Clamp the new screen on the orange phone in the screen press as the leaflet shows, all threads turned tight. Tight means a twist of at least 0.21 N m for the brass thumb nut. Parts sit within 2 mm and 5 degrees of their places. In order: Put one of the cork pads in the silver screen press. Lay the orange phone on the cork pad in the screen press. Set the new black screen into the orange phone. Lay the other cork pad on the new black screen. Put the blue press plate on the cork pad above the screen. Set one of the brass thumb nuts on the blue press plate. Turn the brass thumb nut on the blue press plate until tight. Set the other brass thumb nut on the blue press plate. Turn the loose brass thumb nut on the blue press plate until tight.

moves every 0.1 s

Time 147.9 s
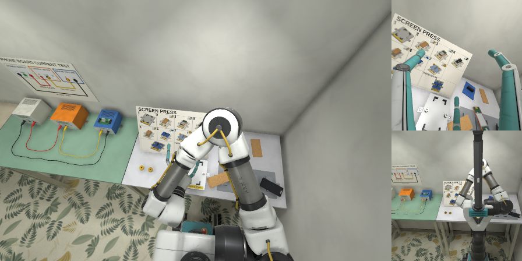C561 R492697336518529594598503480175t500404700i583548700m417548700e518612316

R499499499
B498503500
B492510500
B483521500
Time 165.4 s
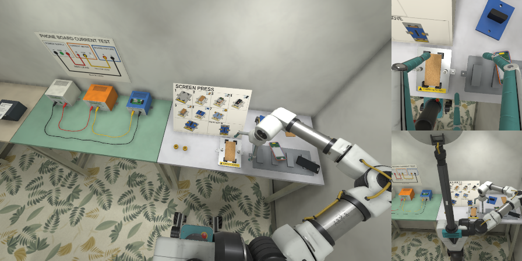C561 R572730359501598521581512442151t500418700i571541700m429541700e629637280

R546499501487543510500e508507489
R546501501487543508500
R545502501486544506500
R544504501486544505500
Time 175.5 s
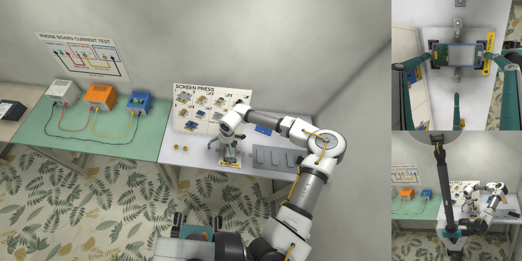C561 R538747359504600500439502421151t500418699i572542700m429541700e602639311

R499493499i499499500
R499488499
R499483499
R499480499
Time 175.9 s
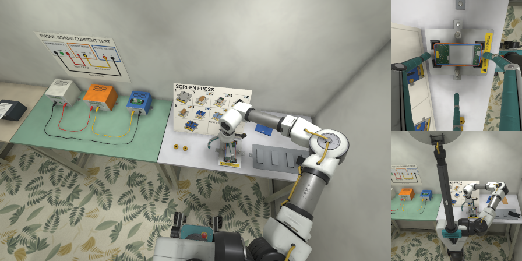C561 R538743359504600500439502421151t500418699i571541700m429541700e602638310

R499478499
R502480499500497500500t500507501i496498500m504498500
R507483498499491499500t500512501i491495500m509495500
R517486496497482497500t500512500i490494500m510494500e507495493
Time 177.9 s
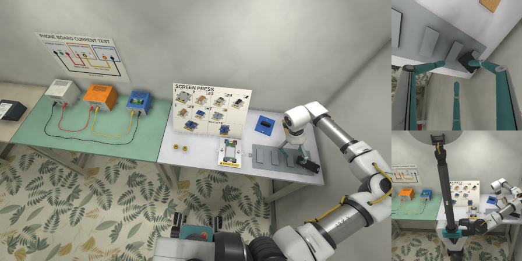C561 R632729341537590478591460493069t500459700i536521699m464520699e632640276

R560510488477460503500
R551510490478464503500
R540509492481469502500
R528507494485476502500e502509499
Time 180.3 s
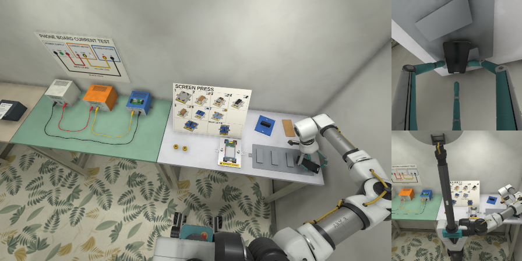C561 R656744335548583471580472552068t500459700i535520699m465520699e634648274

Rt500512500i490494500m510494500
R497499500t500512500i490494500m510494500
R497499500t500505500i491495500m504498500
R497499500t500500499i500499500m504498500
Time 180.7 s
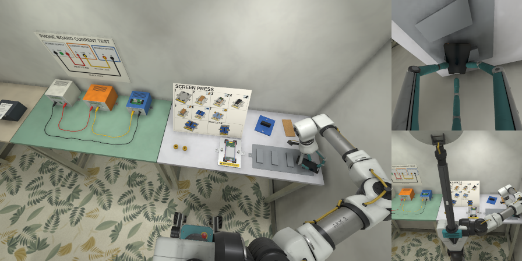C561 R655744335548583471580472552048t500470700i528519700m475514699e634648274

R498500500t500504499i497496499
Rt500507498i494494497m506497498
R498499500
R499495499
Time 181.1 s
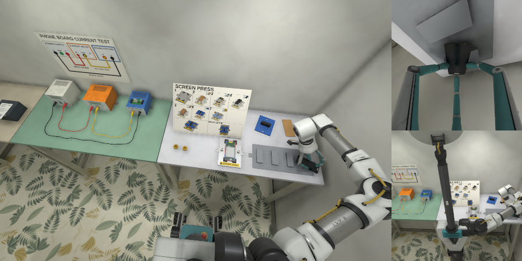C561 R655745335548583471580472552045t500470699i528519700m480511698e634649275

R499491499m501499500
R499486499
R499483499e503503495
R499482499
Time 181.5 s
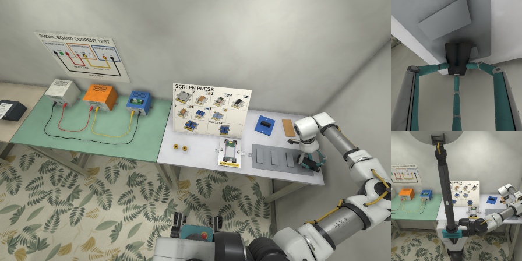C561 R655741335548583472580472552044t500470699i527520699m481511698e634648273

R499483498
R499485499
R498489499
R498493499
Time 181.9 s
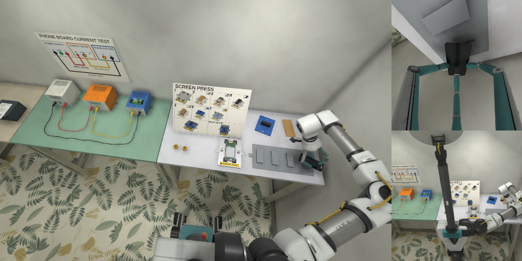C561 R655736335548583472580472552044t500470699i527520699m481511698e635647272

hold
R499497499
hold
hold
hold
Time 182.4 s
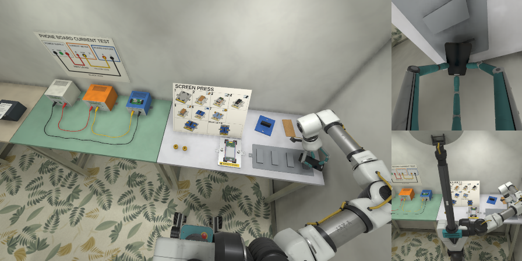C561 R655735335548583471580472552044t500470699i527520699m481511698e635647272

R491494500500494500500
R482489501500487500500
R466483504500478501500
R453479506500471501500
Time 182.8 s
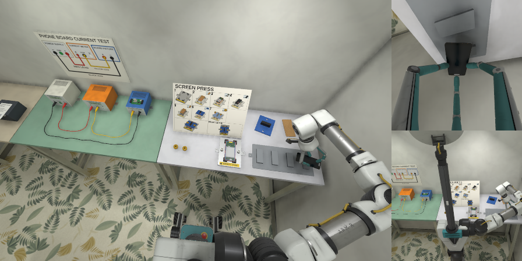C561 R648732337551583480570472565044t500470699i527520699m481511698e635646269

R441478509500466501500
R433480509500464501500
R429483510500464501500
R427487511499464501500e494489510
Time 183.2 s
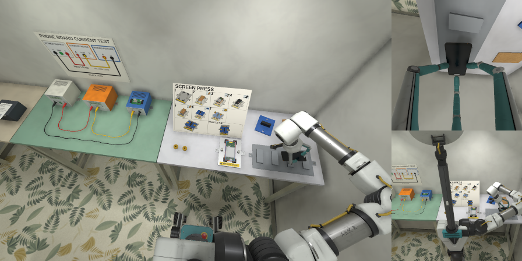C561 R626726342554584503537473589044t500470699i527520699m481511698e636643268

R427491512499466501500e491488516
R427494512499466501500e490489518
R427497512499467501500e489491520
R428499512499467501500e487492522
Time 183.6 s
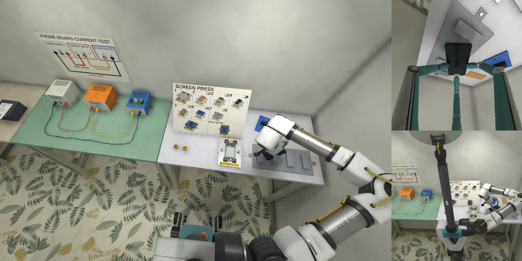C561 R601725348549584523499474597044t500470699i527520699m481511698e632639276

R429502512499467501500e486493523
R429505513499467501500e485494524
R430509513499466502500e485497523
R431512513499465502500
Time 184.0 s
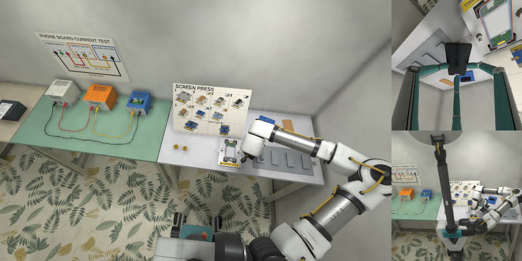C561 R577727354535585539462475589044t500470699i527520699m481511698e626636285

R435516512500465501500
R440518511500465501500
R449519509500468501500
R459518507499472501500
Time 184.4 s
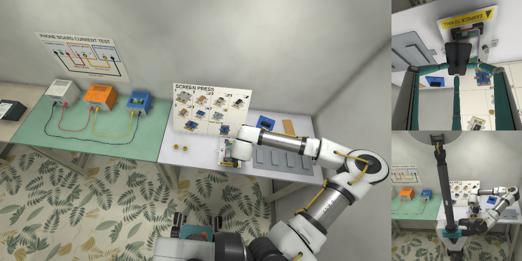C561 R556734359517586549430475567044t500470699i527520699m481511698e621638293

R471515505499478501500
R480511503500485501500
R489506501500491500500
hold
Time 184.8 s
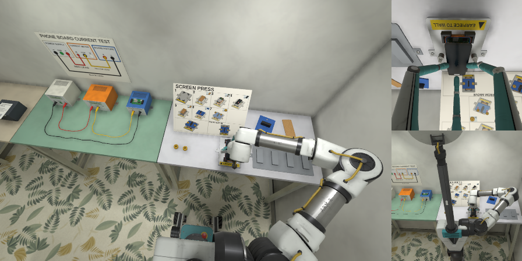C561 R549738360508586551419475554044t500470699i527520699m481511698e620640295

hold
hold
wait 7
R499502500
R499505500501500500500
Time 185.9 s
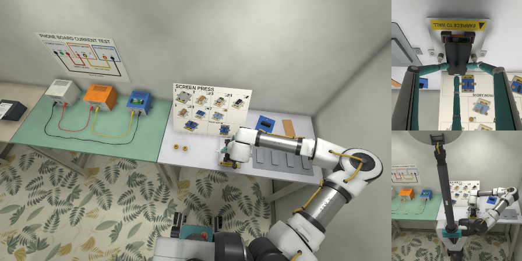C561 R549738360507586551419475554044t500470699i527520699m481511698e620640295

R498507500
R498507500
R498507500
R499507499
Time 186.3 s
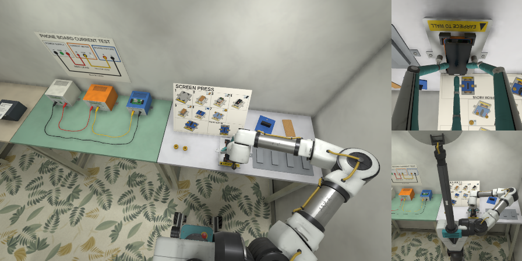C561 R549741361507586551419475553044t500470699i527520699m481511698e619642296

R499505499
R499503499
hold
Rt500506499i494493499
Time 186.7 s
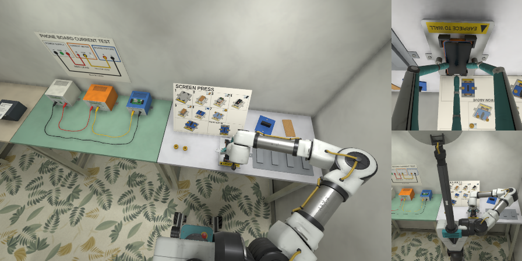C561 R549743361507586551419475553044t500470699i527520699m481511698e619643296

Rt500503499i496494499m497502500
Rt500497500i501497500m491505501
Rt500493500i504499500m488507501
Rt500493500i505499500m490506501
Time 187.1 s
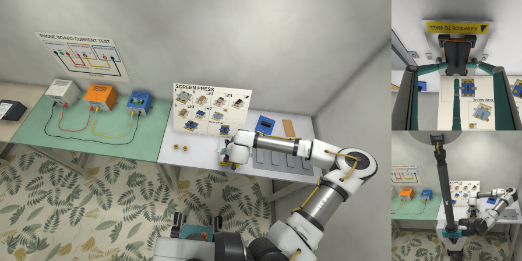C561 R549743361507586551419475553053t500467699i528517699m472516699e619643296

Rt500494501i506501500
hold
Rt500499500i506501500
Rt500501500i506501501
R499500499500501500500i506501501
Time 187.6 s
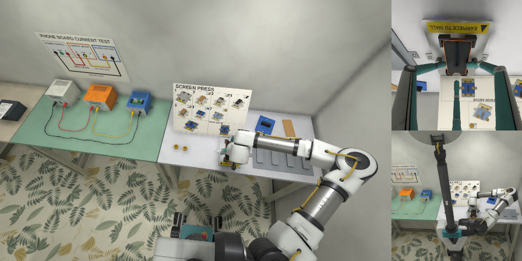C561 R549743361507586551419475553060t500462700i530518699m468518699e619643296

Rt500501500i506501501
R498500499500501501500i507501502
R498500499500501501500i507502502e500498499
Re500498499
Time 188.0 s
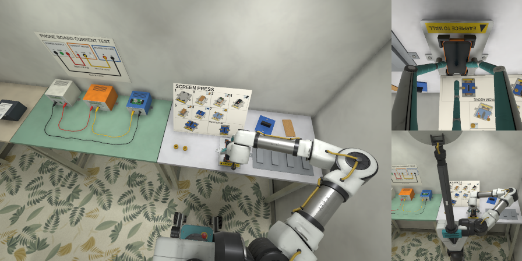C561 R549742361507586551420474555059t500463700i530518699m468518699e619642296

Ri508502502
hold
Ri509503502
Ri509503501
Ri510503501
hold
Ri510504501
R498500499i511504501
R498497499
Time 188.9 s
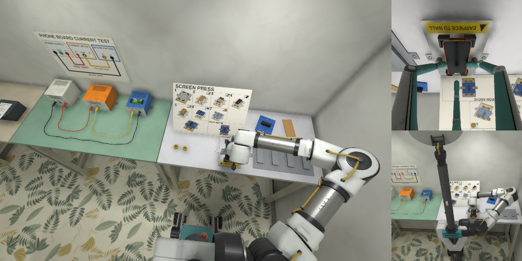C561 R549741360507586551421474555059t500463700i531518699m468518699e619641296

R498493499
R497487499
R498482499i503502501
R499479500i497500500
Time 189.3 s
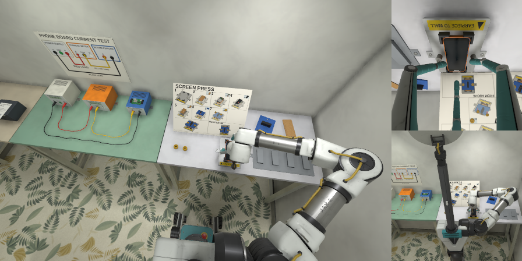C561 R549737360507586551420474555066t500463700i540521700m468518699e619639295

R501480500500502501500t500494500i498501499m495503500
R507483502501506504500i498501499
R517487506502513508500i499500499
R533487511503521514500t500499500
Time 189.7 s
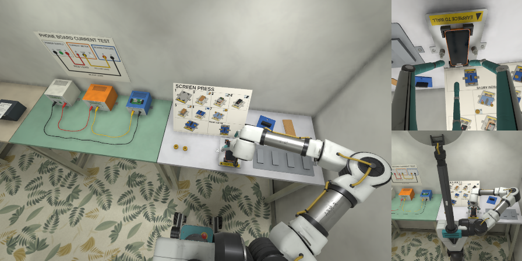C561 R552732362507585551428469561072t500457700i537521699m464521699e622638291

R547486517504528518500
R560487521505533521500
R566489523505534522500e530518452
R570491525505534522500e527517452
